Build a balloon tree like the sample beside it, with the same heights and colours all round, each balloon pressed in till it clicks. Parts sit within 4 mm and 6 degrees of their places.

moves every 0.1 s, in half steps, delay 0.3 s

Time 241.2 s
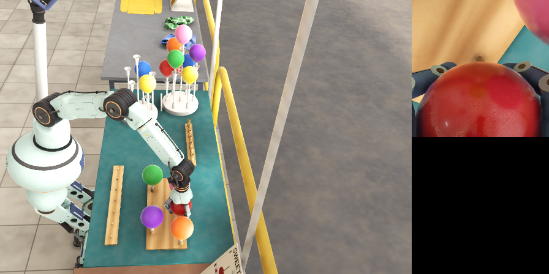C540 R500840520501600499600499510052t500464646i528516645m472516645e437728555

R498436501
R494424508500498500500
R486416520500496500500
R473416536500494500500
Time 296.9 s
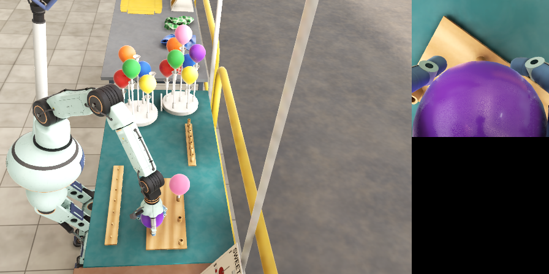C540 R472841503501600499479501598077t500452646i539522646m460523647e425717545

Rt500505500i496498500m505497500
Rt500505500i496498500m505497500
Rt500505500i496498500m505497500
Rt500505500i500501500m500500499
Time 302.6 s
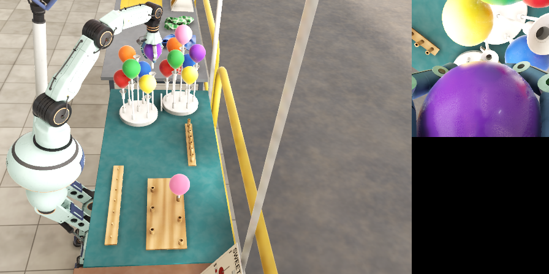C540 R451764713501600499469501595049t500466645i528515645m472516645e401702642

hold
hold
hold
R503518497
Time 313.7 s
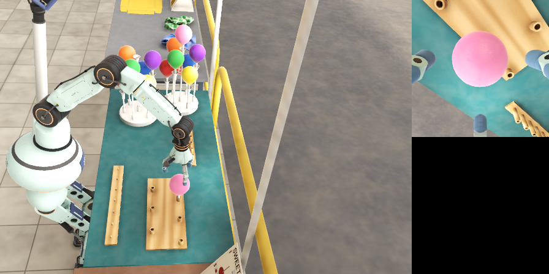C540 R497811550501600500463500593110t500437647i554531647m446531647e426704573

R500572500
R500586500499500498500t500507500i496498500m504498500
R500590500
R500582500i496498500m504498500
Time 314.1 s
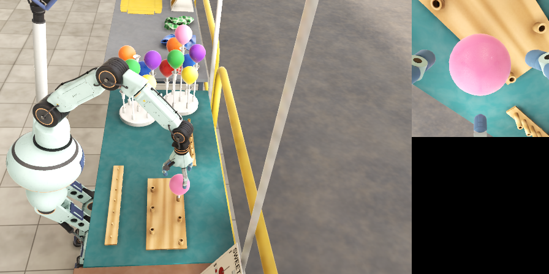C540 R497820550501600500463500593110t500437647i554531647m446531647e429708572

R500564500i496498500m504498500
R500540500i496498500m504498500
R500520500i496498500m504498500
R500506500t500502500i496497500m504497500
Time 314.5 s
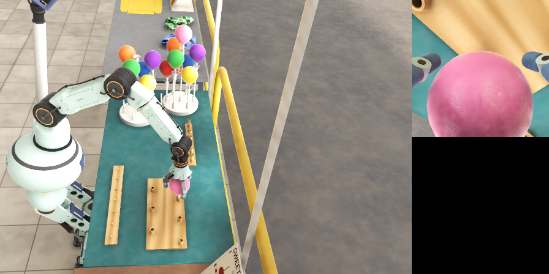C540 R498838550501600499463501593099t500444647i550529647m450529647e436717571

Rt500503500i496497500m504497500
Rt500503500i496497500m504497500
Rt500503500i496498500m504498500
Rt500503500i496498500m504498500
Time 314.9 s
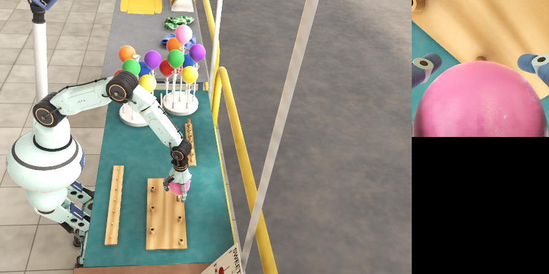C540 R498841550501600499463501593091t500445647i546526647m454526647e436719570

Rt500504500i496498500m504498500
Rt500505500i496498500m504498500
Rt500505500i496497500m504498500
Rt500505500i496497500m504497500
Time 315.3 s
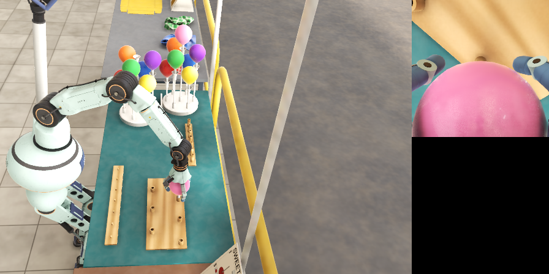C540 R498841550501600499463501593082t500449647i541524647m459524647e436719570

Rt500505500i496497500m504497500
Rt500505500i495498500m504497500
Rt500505500i495498500m505498500
Rt500505500i495498500m505498500
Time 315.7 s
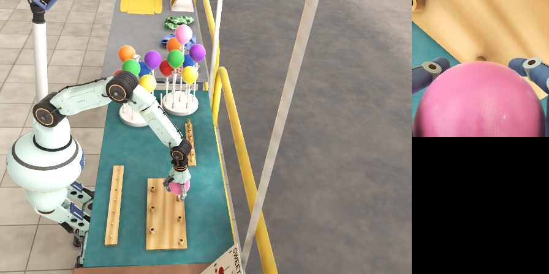C540 R498841550501600499463501593071t500455647i537521647m463521647e436719570

Rt500505500i495497500m505498500
Rt500501500i499499500m501499500
Rt500504499i495497499m505497499
Rt500507498i492495497m508495497
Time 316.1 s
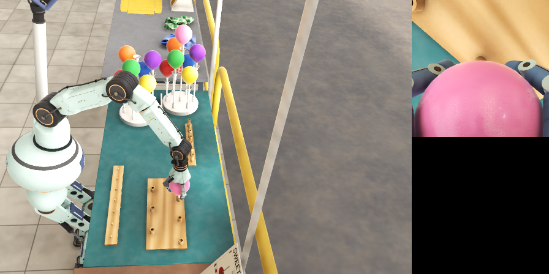C540 R498841550501600499463501593060t500460647i532519647m468519647e436719570

Rt500509498i490494497m510494497
hold
R500496500i494496498m506496498
R500480500
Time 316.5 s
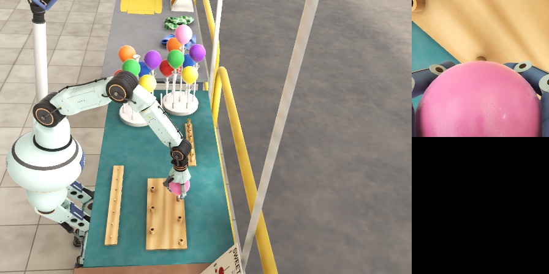C540 R498841550501600499463501593052t500463646i528516645m472516645e436719570

R500462500
R500446500
R498438504
R492432518
R486428536501498502500
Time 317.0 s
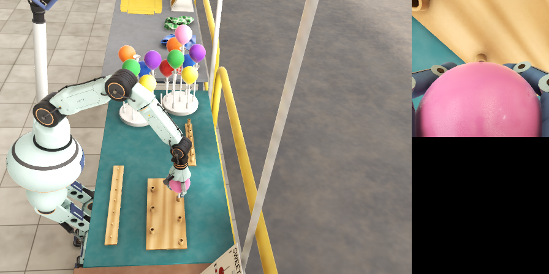C540 R498835550501600499463501593051t500464646i528516645m472516645e434714571

R476428555
R471432570498498501500
R466434580
R466440580501498502500
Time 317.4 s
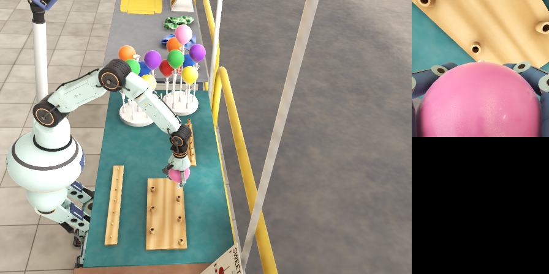C540 R495820555501600499462501593051t500464646i528516645m472516645e426704576

R467440581501496502500
R465444583
R464444587501498502500
R465446585501496502500
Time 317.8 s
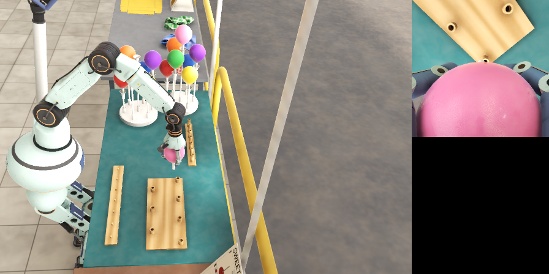C540 R488805572502600499461502592051t500464646i528516645m472516645e415692585

R464446584
R465446585501498502500
R464448587501496502500
R465450585
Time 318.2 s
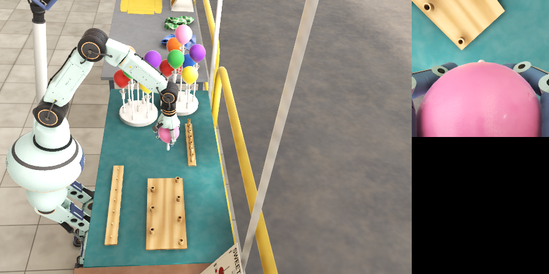C540 R480793591501600499459502591050t500465646i528516645m472516645e403684592

R465450585501498502500
R464450587501496502500m506495499
R464450587
R465450585503496500500
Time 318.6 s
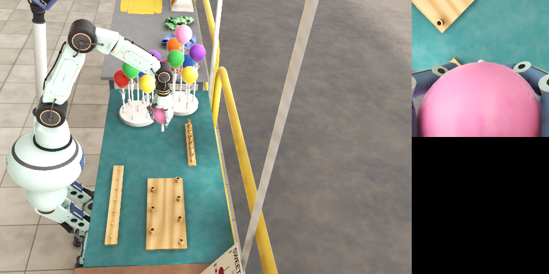C540 R472781610501600499457502590050t500465646i528516645m472516645e394680597

R464450587
R464452587501498502500
R464452589501496502500
R465452588501496502500
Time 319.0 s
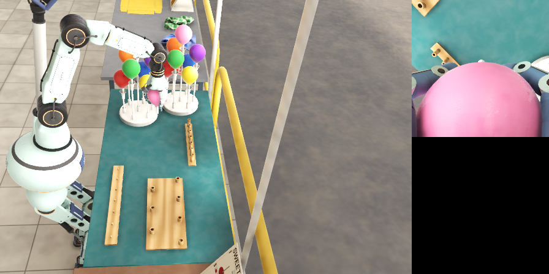C540 R464770630502600499455501589050t500465646i528516645m472515646e387677599

R464452587
R462454588501498502500
R462454591501496502500
R464458589501496502500
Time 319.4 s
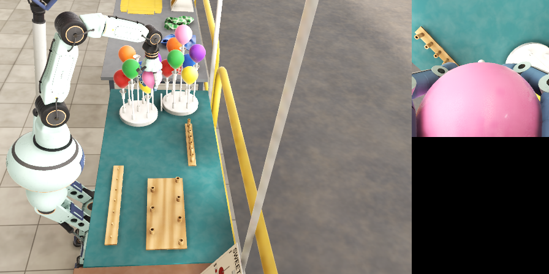C540 R455759649501600499453501588050t500465646i528516645m472515646e385677602

R464458589
R462458588501498502500
R461458589501496502500i495495499m506496498
R462462591
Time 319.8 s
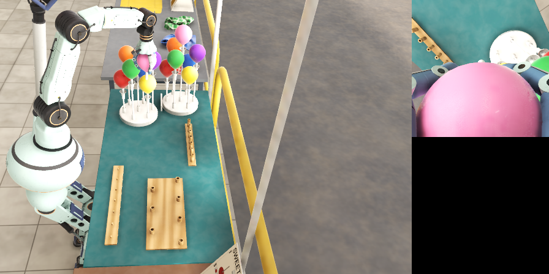C540 R447749669501600500451501587050t500465646i528516645m472515646e386679609

R462466594
R462472594501498502500
R464484587
R467496578502498499500
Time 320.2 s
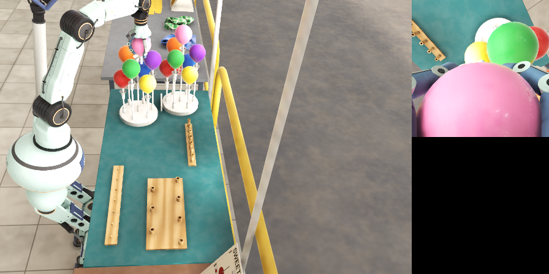C540 R438740689500600500449501586050t500465646i528515646m472515646e388683621

R479510552502498499500
R488520526
R497516508
hold
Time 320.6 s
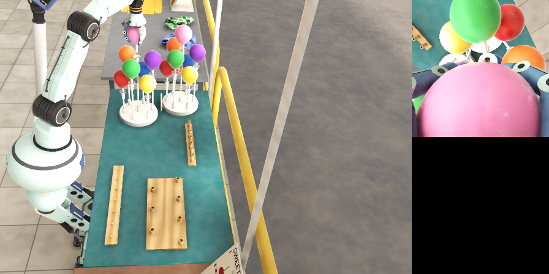C540 R431737707501600500448501586050t500465646i528515646m472515646e389690633

hold
hold
R504520499
R507538499
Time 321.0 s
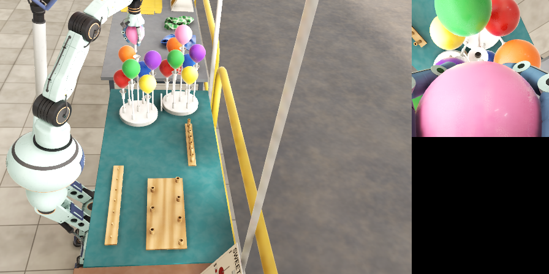C540 R430740709501600500448500585051t500463646i528515646m472515646e389690633

R506542500
R503538500
R502530499
R500526497
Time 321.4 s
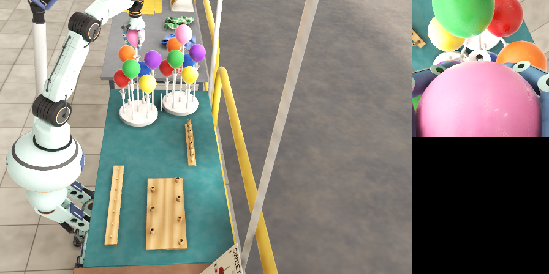C540 R431746709501600500448500585052t500463646i528515646m472515646e389690633

R499524498m505495498
R499522498
R498528501
R500534503i493497498m507497498
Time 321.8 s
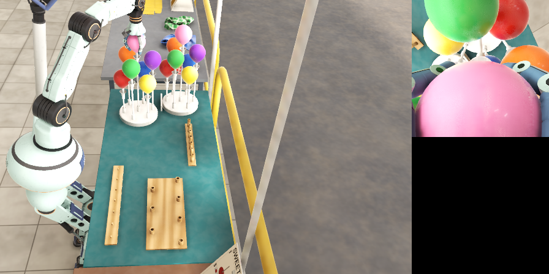C540 R431752709501600501448500585051t500463646i528515646m472515646e389690632

R501534504
hold
hold
hold
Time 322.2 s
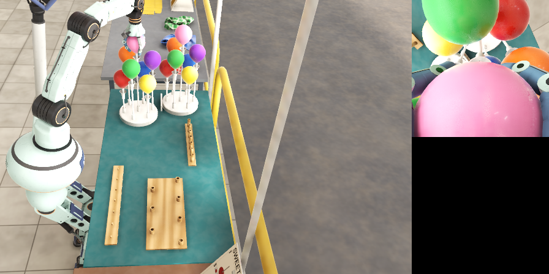C540 R431752709501600501448499585050t500463646i527514645m472515645e389689632

hold
R503516503
R503500503
R501486504
R498476501
R499480498
hold
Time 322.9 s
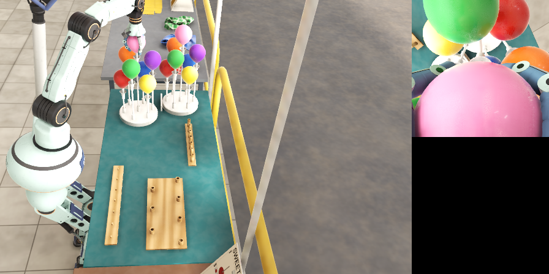C540 R431752709501600500448500585051t500463646i528515645m472515645e389690632

hold
R500500500
hold
hold
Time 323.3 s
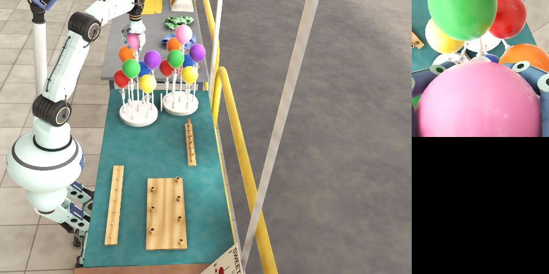C540 R431749709501600500448500585051t500463646i528515645m472515645e389690632

R500510500501500502500
R500520500504500502500t500505499i495498499m505498499
R500516500t500502500i498499500m502499500
Rt500499500i501501500m499501500
Rt500497500i503502500m497502500
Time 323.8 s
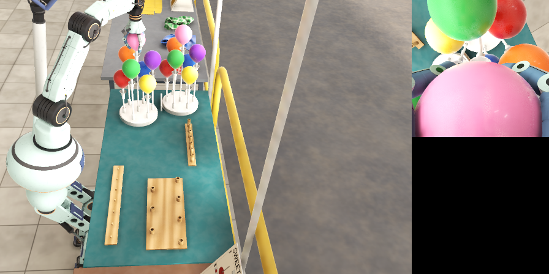C540 R431750709500600501448499585051t500462646i528515645m472515645e389689632

Rt500495500i504502500m496502500
Rt500494500i508506500m492505500
Rt500494500i509507501m492506501
Rt500498500
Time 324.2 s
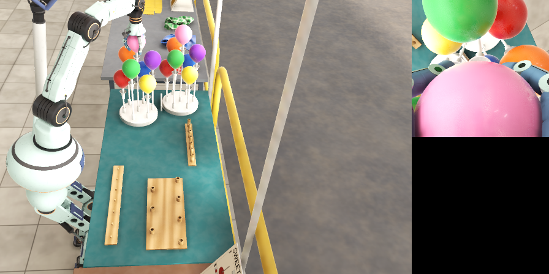C540 R431751709500600502448498585057t500459646i530516646m469517645e389689631

Rt500502501i502502501m498502501
Rt500503500
Rt500504500i497498500m502498500
Rt500503499i495497499m505497499
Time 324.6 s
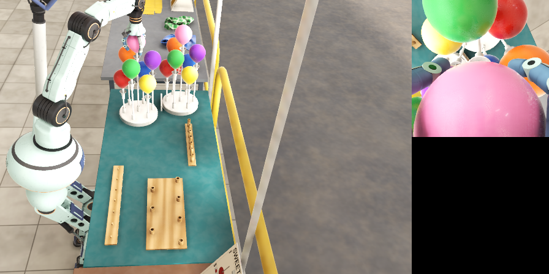C540 R431751709500600502448498585074t500454646i539522647m462522646e389689631

Rt500501500i499500500m500499500
Ri499500500m501500500
Ri501500500
hold
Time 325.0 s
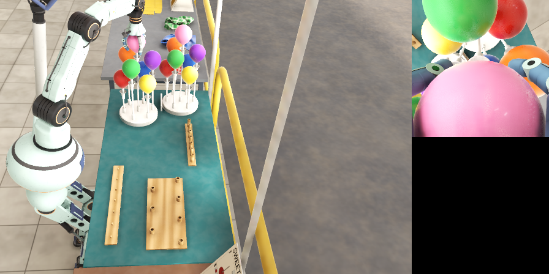C540 R431751709500600502448498585067t500458646i536521646m464521646e389689631

hold
Rt500501500
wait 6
Rt500494500i505503500m495503500
Rt500482500i515509500m484509500
Rt500479500i518511500m482510500
Rt500485500i514508500
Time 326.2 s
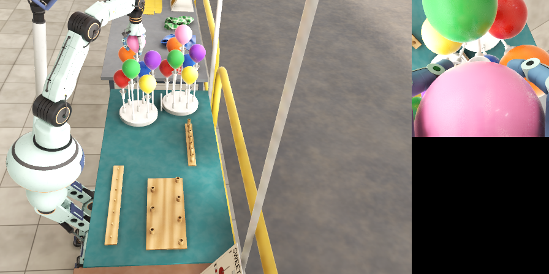C540 R431751709500600502448498585069t500458647i537521646m464521646e389689631

hold
hold
hold
hold
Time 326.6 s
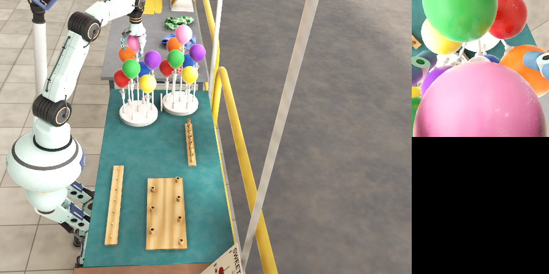C540 R431751709500600502448498585109t500437647i554531647m446531646e389689631

R500496500
R500482500
R500462500
R500442500
R500430500
R500428500
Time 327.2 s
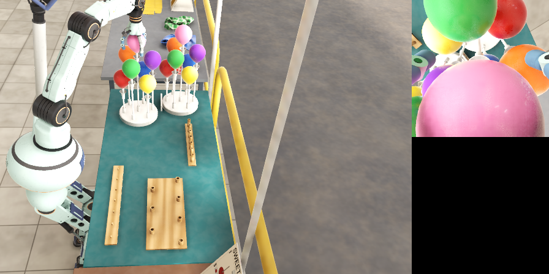C540 R431749709500600502448498585109t500437647i554531647m446531646e389689631

R500430500
R500444500
R500458500
R500478500
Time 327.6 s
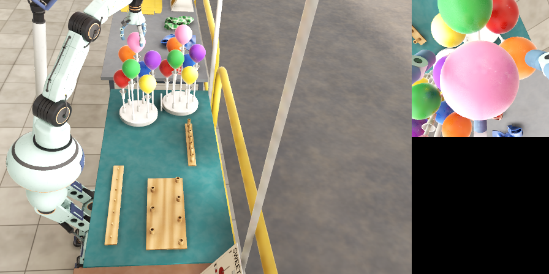C540 R431733709500600502448498585109t500437647i554531647m446531646e390691634

hold
hold
hold
R494492487
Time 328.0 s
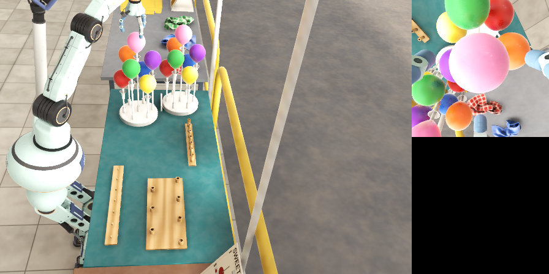C540 R431725709500600502448498585109t500437647i554531647m446531646e390693636

R484480469
R470466447
R461458430
R458454423
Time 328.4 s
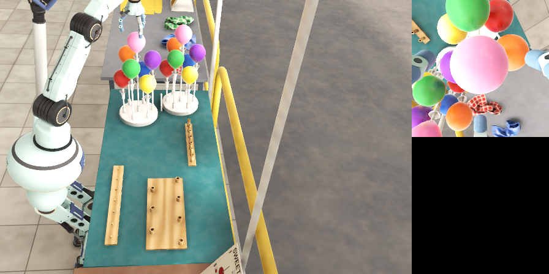C540 R429724706500600502448498585109t500437647i554531647m446531646e389690633

R456456422
R457468426
R462480435
R474494451
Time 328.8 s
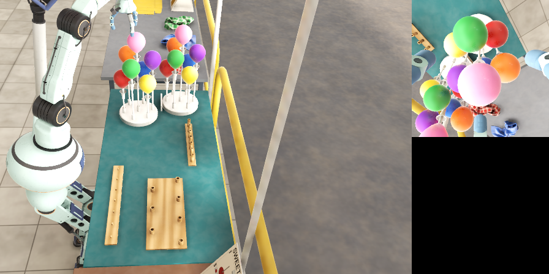C540 R420714689500600503448498585109t500437647i554531647m446531646e381679615

R486508472
R495510491
hold
hold
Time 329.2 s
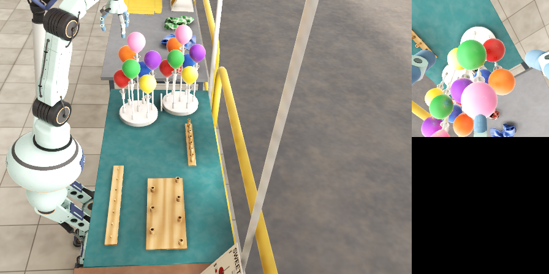C540 R414713678500600503448498585109t500437647i554531647m446531646e375675603

hold
hold
hold
hold
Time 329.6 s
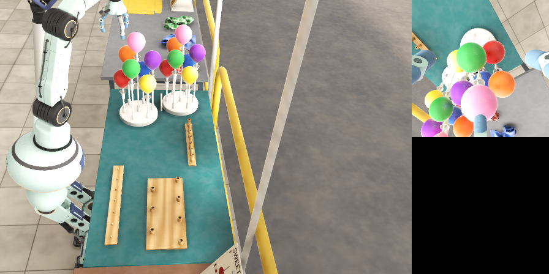C540 R414713678500600502448498585109t500437647i554531647m446531646e375675603

hold
hold
hold
hold
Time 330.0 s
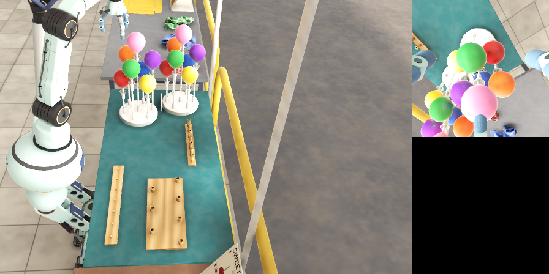C540 R414713678500600502448498585109t500437647i554531647m446531646e375675603

hold
hold
hold
hold
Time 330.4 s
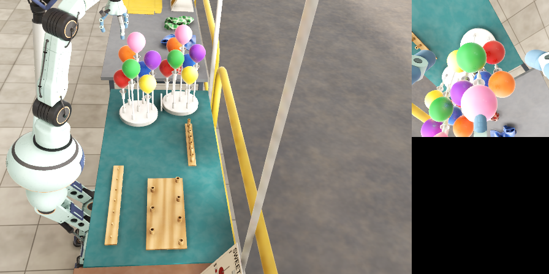C540 R414713678500600502448498585109t500437647i554531647m446531646e375675603

done
